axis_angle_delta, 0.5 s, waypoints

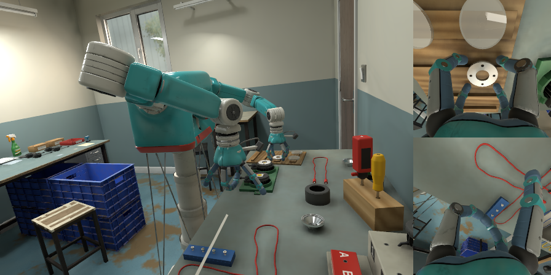R 310 -405 151, -1 -1 -100, -27 -96 1, 0, tips 0 -6 110, 86 0 116, 0 5 110, -86 0 116. L 409 229 24, 0 0 -100, 56 -83 0, 68, tips 0 41 123, 41 0 123, 0 -40 123, -41 0 123. Base. Camera 462 -1033 453, -31 93 -23, 95 28 -13

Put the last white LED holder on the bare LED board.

right position: 0.0 0.1 0.0; rotation: -0.57 -0.82 -0.03 0.5; gripper: 0.1; thumb: 0.0 0.2 0.0; index: 0.0 0.0 0.0; middle: 0.0 -0.2 -0.1; ring: 0.1 0.0 0.0
left position: 0.0 0.0 0.0; gripper: 3.5; thumb: 0.0 -1.5 -0.1; index: -1.6 0.0 -0.2; middle: 0.0 1.5 -0.2; ring: 1.6 0.0 -0.2
base: 0.0 0.0 0.0
